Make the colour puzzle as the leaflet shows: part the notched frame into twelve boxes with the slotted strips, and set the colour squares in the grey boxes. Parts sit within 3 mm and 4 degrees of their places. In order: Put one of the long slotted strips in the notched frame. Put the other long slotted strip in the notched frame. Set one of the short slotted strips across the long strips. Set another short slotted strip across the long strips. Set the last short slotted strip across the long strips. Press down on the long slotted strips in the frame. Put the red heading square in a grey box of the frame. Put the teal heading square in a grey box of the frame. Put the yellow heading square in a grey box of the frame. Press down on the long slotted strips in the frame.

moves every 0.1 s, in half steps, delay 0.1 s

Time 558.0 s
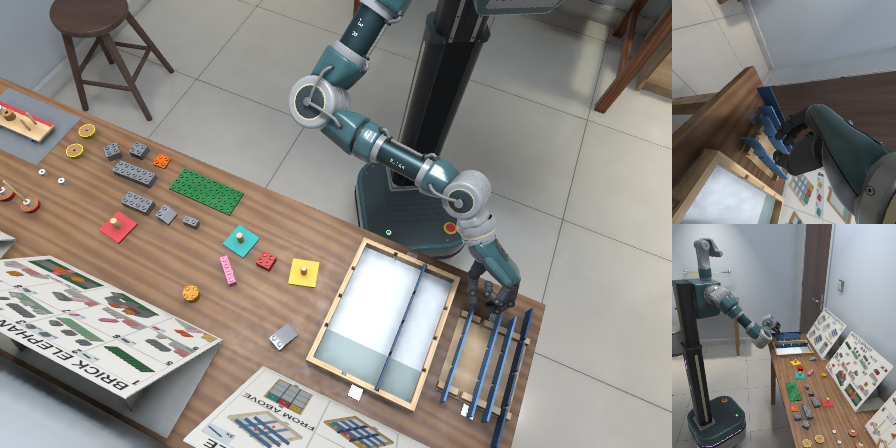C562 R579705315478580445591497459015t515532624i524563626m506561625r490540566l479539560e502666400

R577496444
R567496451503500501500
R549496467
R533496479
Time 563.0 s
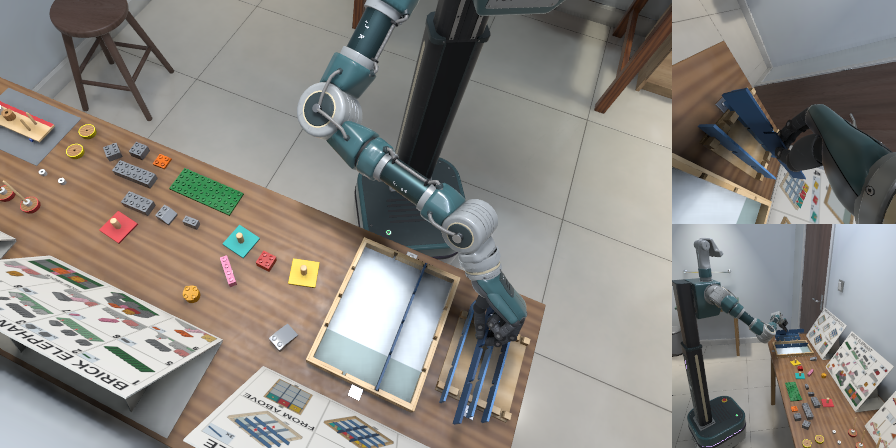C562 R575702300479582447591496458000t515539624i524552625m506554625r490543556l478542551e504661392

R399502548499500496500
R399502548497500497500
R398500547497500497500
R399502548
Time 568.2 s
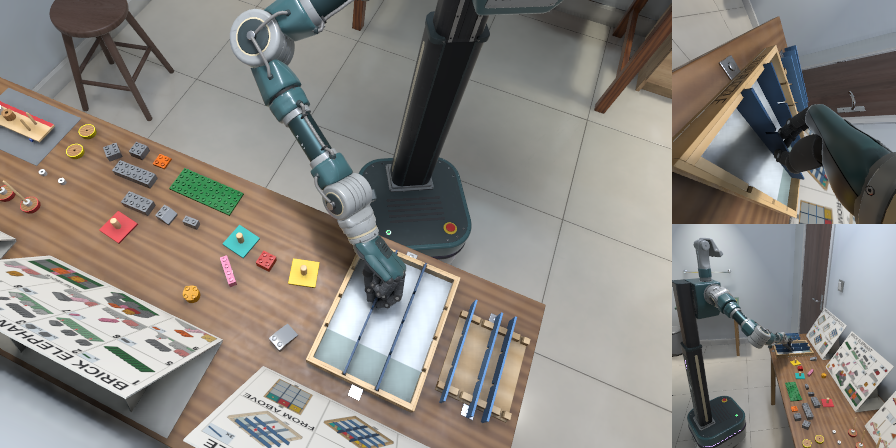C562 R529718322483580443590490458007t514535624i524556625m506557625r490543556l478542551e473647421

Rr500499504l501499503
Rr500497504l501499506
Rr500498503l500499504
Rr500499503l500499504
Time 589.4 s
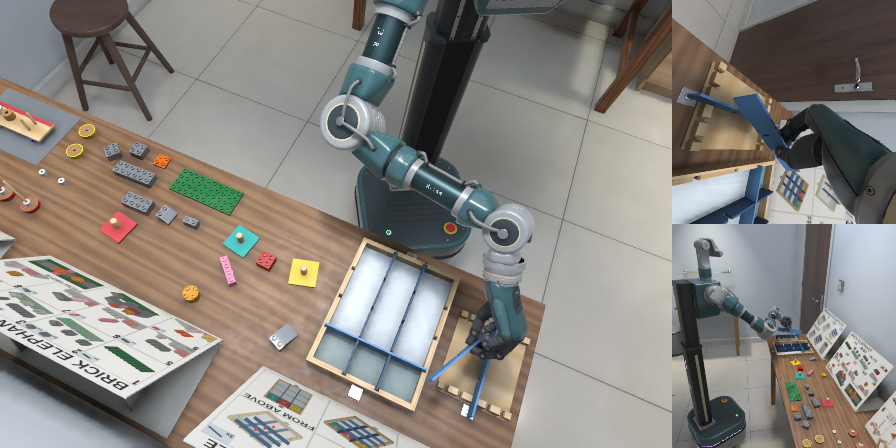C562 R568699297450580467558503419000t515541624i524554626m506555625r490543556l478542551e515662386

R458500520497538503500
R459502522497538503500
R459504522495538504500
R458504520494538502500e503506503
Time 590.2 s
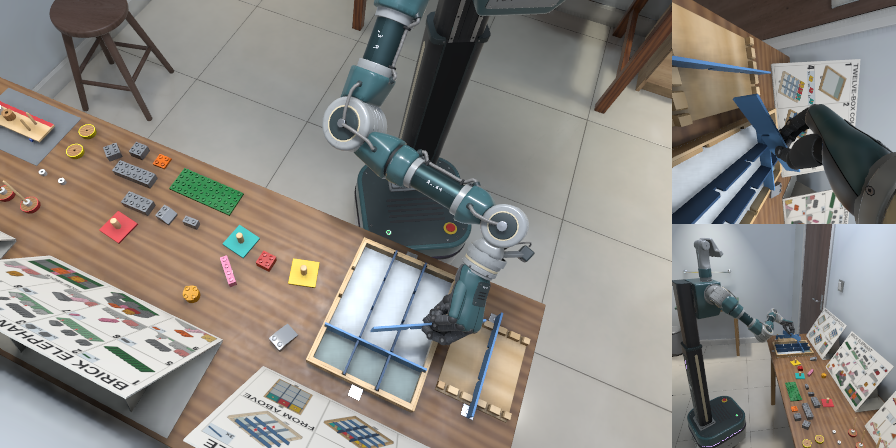C562 R549700305438578493508498400000t515541624i524554626m506555625r490543556l478542551e516666389

R459502522494538500500
R459502522496538500500
R463500520496536500500
R466502517493532498500
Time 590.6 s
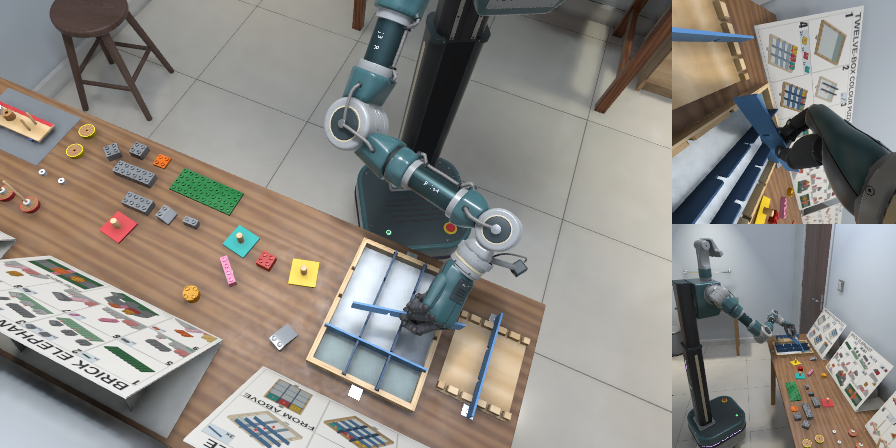C562 R541701309438578505484494401000t515541624i524554626m506555625r490543556l478542551e517668391

R471506515494526500500
R479514512497518499500
R490518508500510500500
R497516503t503516494
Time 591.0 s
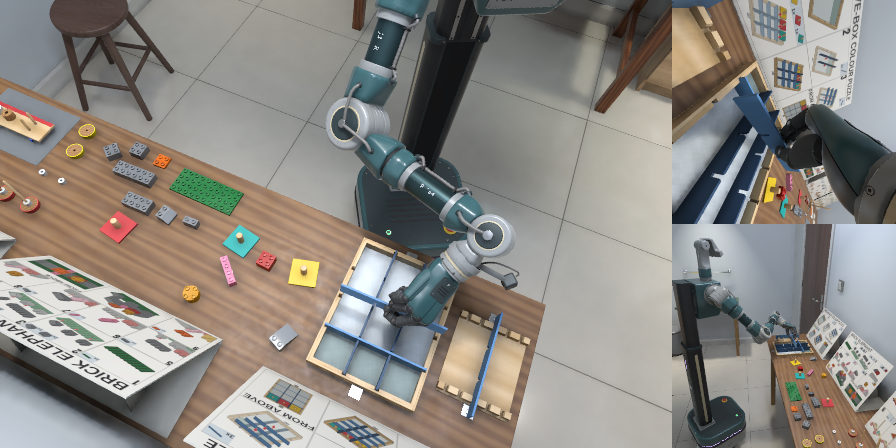C562 R534703313442580516463491408000t515541624i524554626m506555625r490543556l478542551e518669392

R501510502
R501506502
R503504501
R503504501
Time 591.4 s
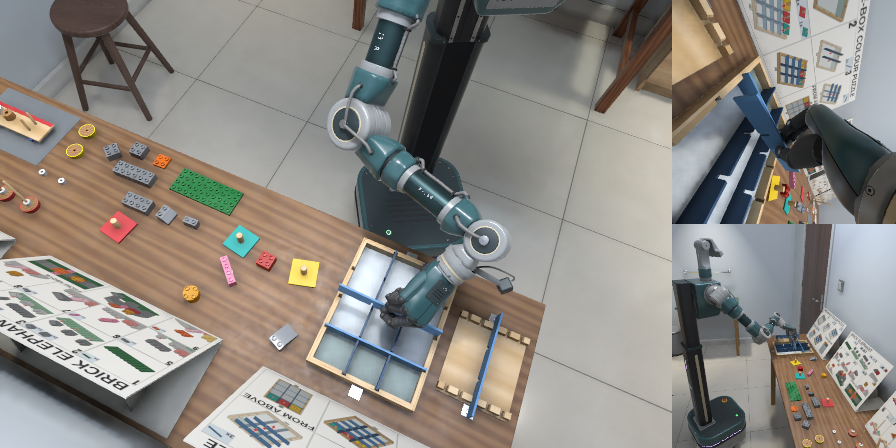C562 R533706313442580517461491408000t515541624i524554626m506555625r490543556l478542551e518670393

hold
R501500504
R501500504
hold
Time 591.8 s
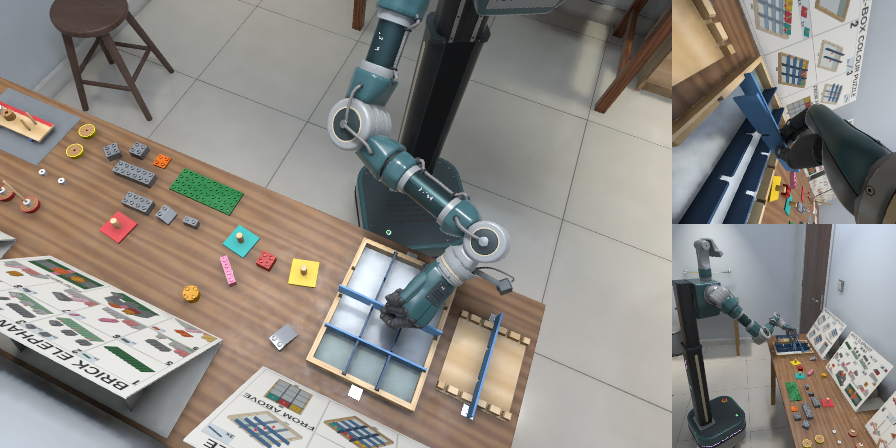C562 R534707313442580517461491408000t515541624i524554626m506555625r490543556l478542551e519670393

hold
hold
R503508501
R503518501
R503522503
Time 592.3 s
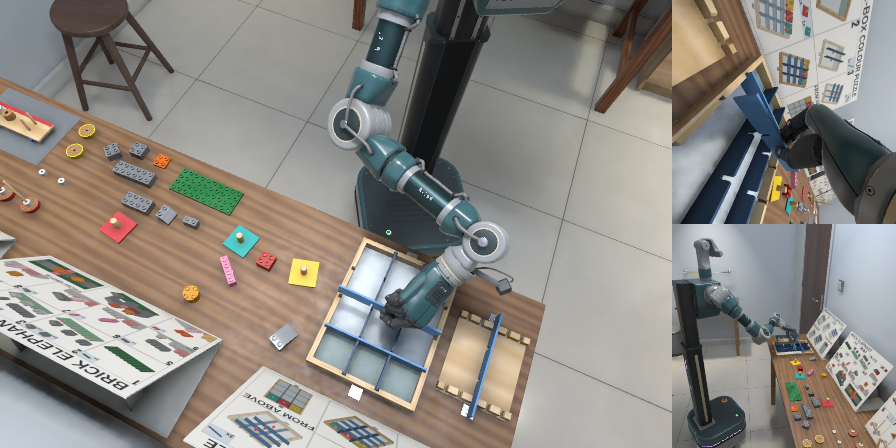C562 R533708313442580517461491408000t515541624i524554626m506555625r490543556l478542551e519670393

R501518504
R501514504
R503510503
R506506500
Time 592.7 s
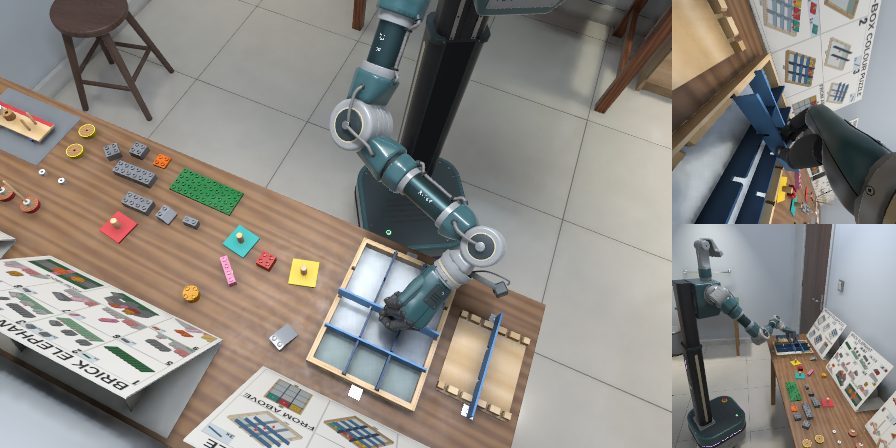C562 R534712314442580517461491408000t515541624i524554626m506555625r490543556l478542551e520671394

R508502499e504496492
R506500500497500499500
R503502501
R503504501499500496500
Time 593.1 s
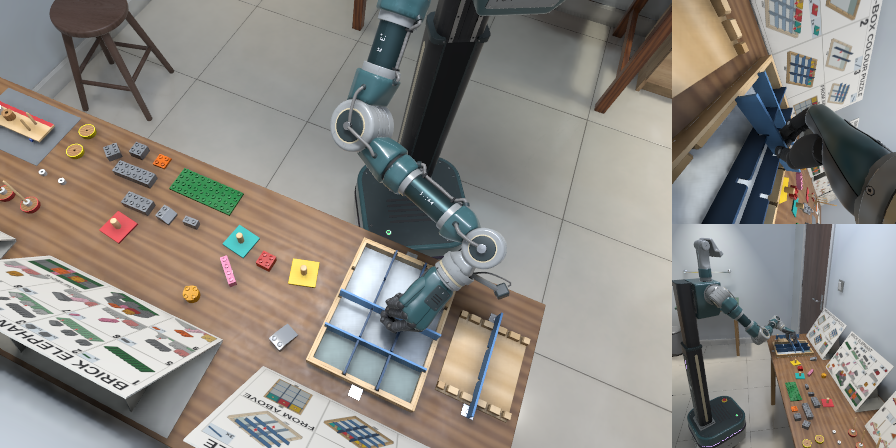C562 R534713313442580516461490408000t515541624i524554626m506555625r490543556l478542551e520671393

R501506502498500494500
R501508502
R501508504499500496500
hold
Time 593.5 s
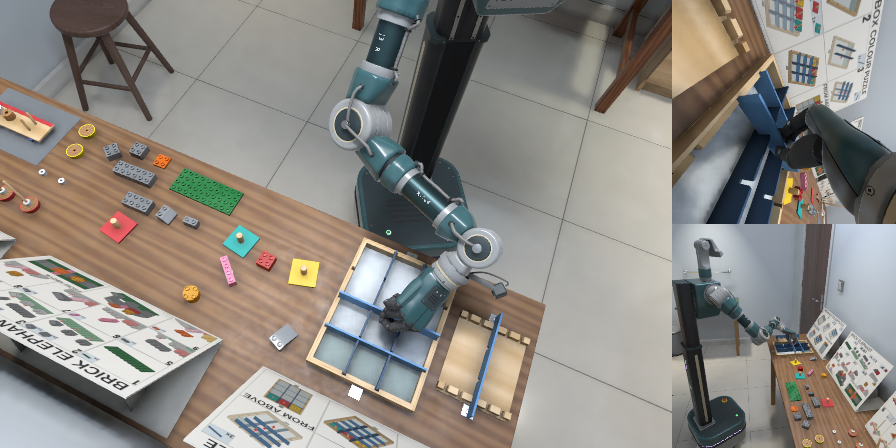C562 R534714313444582515461490409000t515541624i524554626m506555625r490543556l478542551e519672394

R501500502
hold
hold
hold
R503506501501500504500
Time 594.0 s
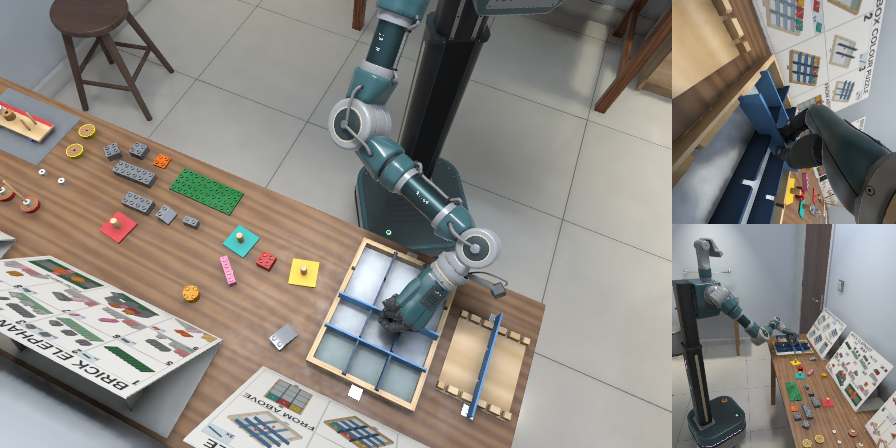C562 R534715313445582515461491409000t515541624i524554626m506555625r490543556l478542551e519672395

R504514500503500507500
R504516500
R503512501
Ri499493497m499491495
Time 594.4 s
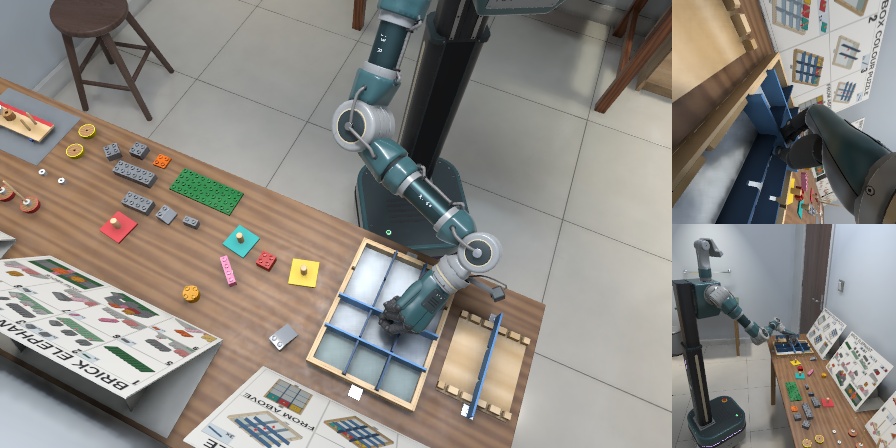C562 R534717313442580516461491408000t515541624i524554626m506555625r490543556l478542551e521672394

R501502504t502512496i499495498m499493497
Rt501504499i500498499m500498499
Rt500499500i499500500m500501500
Rt500499500i500501500m500502500
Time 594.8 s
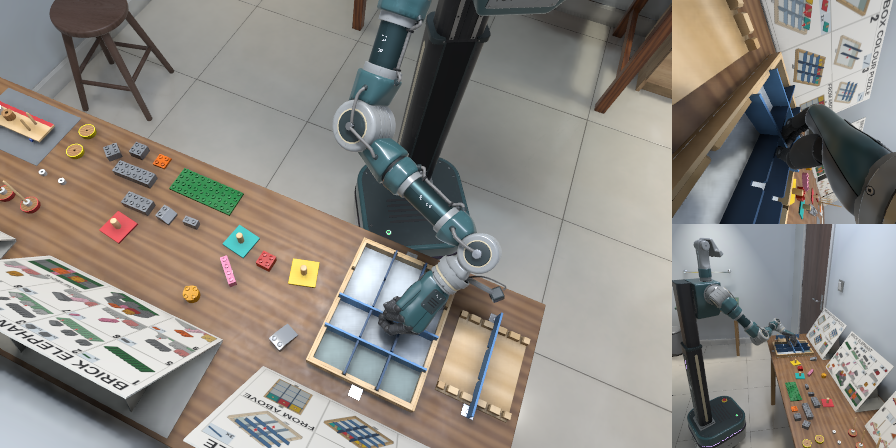C562 R534718313443580516461491408000t515540624i524555625m506555625r490543556l478542551e521672394

Rt500498500i500502500m500502500
R501500502t500498500i500503500m500502500
Rt500495500i500506500m500505500r500499501l500499501
Rt500495500i500505500m500504500r500499502
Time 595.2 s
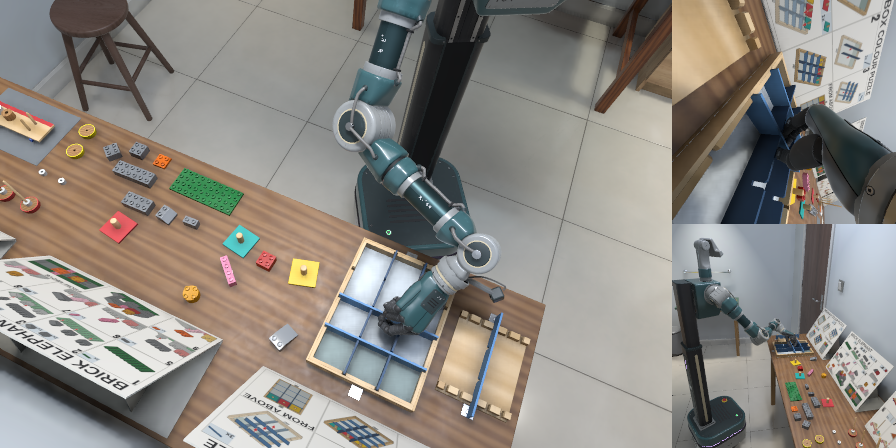C562 R534718313443580516461491408004t514538624i524557626m506558625r490543556l478542551e521672394

Ri500503500r500498506l500499504
Rt501498500r500499505l501497505
Rl501499506
Rr500498503
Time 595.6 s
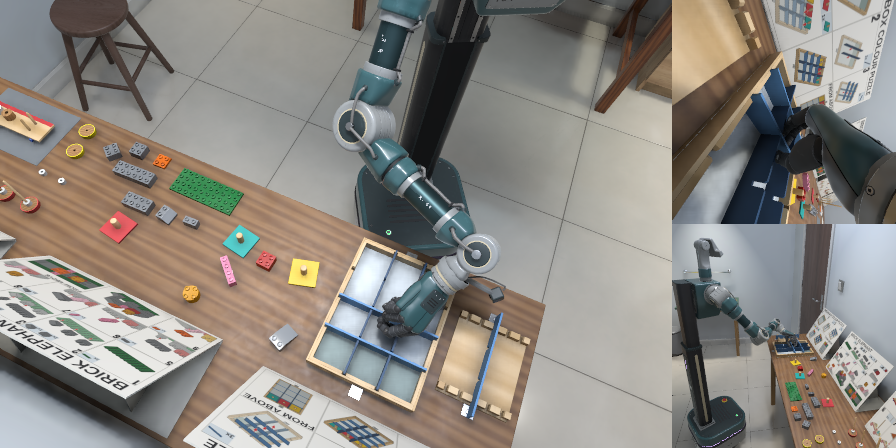C562 R534718313443580516461491408013t514533624i524562626m506561625r490541560l478540553e521672394

Rt500499500r500499503l500501503
Rr500499503
hold
R501494502r500501502l501499501
R501476502
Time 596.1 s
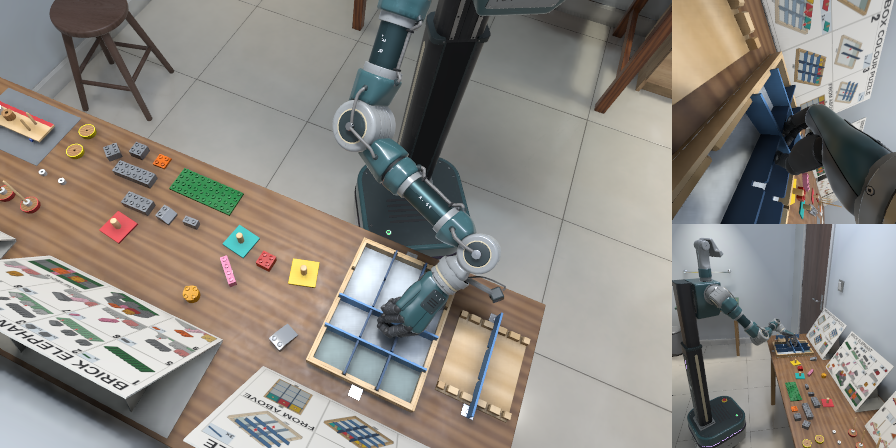C562 R534718313443580516461491408014t515532624i524562626m506561625r490539565l478540559e521672394

R503456501500498500500t500497500i500503500m500503500
R513442500500490500500t500496500i500504500m500504500
R523442498502482499500
R533460496504472499500
